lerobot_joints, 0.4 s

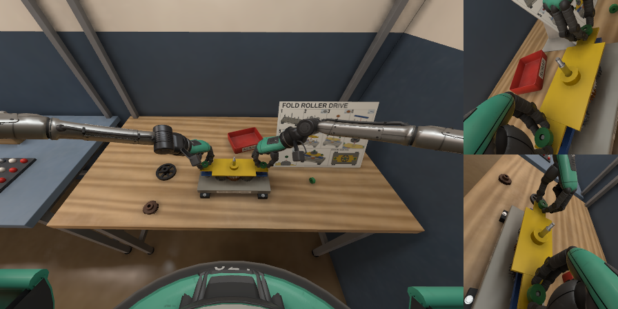R joints 88 51 -110 98 107 -37 -38, 463 -123 129, -1 -2 -100, 32 95 -2, 20, tips 15 28 124, 24 63 125, 6 63 125, -10 41 56, -22 41 51. L joints 101 46 -128 109 56 -28 45, 465 108 127, 0 1 -100, -77 64 1, 19, tips 14 -31 124, 24 -65 126, 5 -64 126, -9 -41 57, -22 -41 51. Torso joints 370. Base. Head 0 47. Camera 90 1 606, 66 0 -75, 0 -100 0
{"right_j1.pos": 87.7, "right_j2.pos": 51.1, "right_j3.pos": -109.7, "right_j4.pos": 97.7, "right_j5.pos": 107.5, "right_j6.pos": -36.5, "right_j7.pos": -38.2, "right_grip.pos": 21, "right_thumb_x.pos": 14.5, "right_thumb_y.pos": 27.7, "right_thumb_z.pos": 124.1, "right_index_x.pos": 23.8, "right_index_y.pos": 63.1, "right_index_z.pos": 125.4, "right_middle_x.pos": 6.3, "right_middle_y.pos": 62.8, "right_middle_z.pos": 125.4, "right_ring_x.pos": -10.2, "right_ring_y.pos": 40.9, "right_ring_z.pos": 56.4, "right_little_x.pos": -21.7, "right_little_y.pos": 41.3, "right_little_z.pos": 51.2, "left_j1.pos": 101.4, "left_j2.pos": 46.2, "left_j3.pos": -128.0, "left_j4.pos": 109.4, "left_j5.pos": 56.4, "left_j6.pos": -27.7, "left_j7.pos": 44.8, "left_grip.pos": 20, "left_thumb_x.pos": 14.2, "left_thumb_y.pos": -30.5, "left_thumb_z.pos": 124.4, "left_index_x.pos": 23.8, "left_index_y.pos": -65.4, "left_index_z.pos": 126.1, "left_middle_x.pos": 5.4, "left_middle_y.pos": -64.1, "left_middle_z.pos": 125.6, "left_ring_x.pos": -9.5, "left_ring_y.pos": -41.1, "left_ring_z.pos": 56.6, "left_little_x.pos": -21.6, "left_little_y.pos": -41.3, "left_little_z.pos": 51.0, "t1.pos": 369.9, "forward.pos": 0.0, "left.pos": 0.0, "turn_left.pos": 0.0, "pan.pos": 0.0, "tilt.pos": 47.0}

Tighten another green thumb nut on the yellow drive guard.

{"right_j1.pos": 96.6, "right_j2.pos": 51.3, "right_j3.pos": -122.4, "right_j4.pos": 106.7, "right_j5.pos": 76.1, "right_j6.pos": -26.0, "right_j7.pos": 12.7, "right_grip.pos": 6, "right_thumb_x.pos": 17.0, "right_thumb_y.pos": 44.3, "right_thumb_z.pos": 119.2, "right_index_x.pos": 22.1, "right_index_y.pos": 54.0, "right_index_z.pos": 122.6, "right_middle_x.pos": 5.7, "right_middle_y.pos": 55.1, "right_middle_z.pos": 121.9, "right_ring_x.pos": -10.1, "right_ring_y.pos": 42.8, "right_ring_z.pos": 55.7, "right_little_x.pos": -21.0, "right_little_y.pos": 40.8, "right_little_z.pos": 51.5, "left_j1.pos": 99.4, "left_j2.pos": 45.7, "left_j3.pos": -126.5, "left_j4.pos": 101.3, "left_j5.pos": 101.0, "left_j6.pos": -23.1, "left_j7.pos": -16.7, "left_grip.pos": 5, "left_thumb_x.pos": 15.7, "left_thumb_y.pos": -47.8, "left_thumb_z.pos": 118.6, "left_index_x.pos": 22.2, "left_index_y.pos": -53.8, "left_index_z.pos": 122.9, "left_middle_x.pos": 5.5, "left_middle_y.pos": -54.9, "left_middle_z.pos": 122.0, "left_ring_x.pos": -10.5, "left_ring_y.pos": -42.6, "left_ring_z.pos": 55.7, "left_little_x.pos": -21.2, "left_little_y.pos": -41.0, "left_little_z.pos": 51.7, "t1.pos": 372.8, "forward.pos": -0.1, "left.pos": 0.0, "turn_left.pos": 0.0, "pan.pos": 0.0, "tilt.pos": 46.9}
